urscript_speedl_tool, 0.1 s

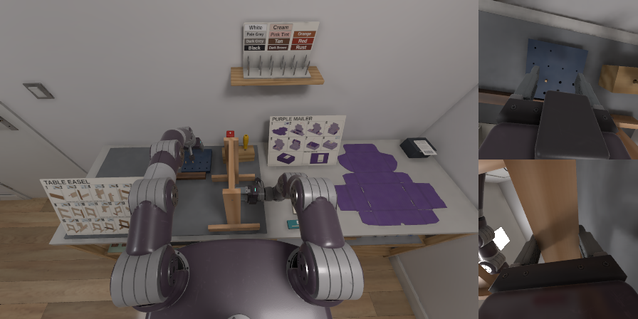R -33 815 398, -100 0 -2, 0 100 0, 70. L -250 796 671, -2 92 38, 100 1 3, 72. Base. Head -1 53. Camera 922, 0 80 60, 100 0 0

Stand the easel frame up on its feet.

speedl(in_tool([0.003, 0.001, 0.000, 0.00, 0.00, 0.00]), a=5) # right
rq_move(93) # right
speedl(in_tool([0.004, 0.000, 0.007, 0.00, 0.00, 0.00]), a=5) # left
rq_move(59) # left
set_base([0.000, 0.000, 0.00])
set_head([0.00, 0.00])
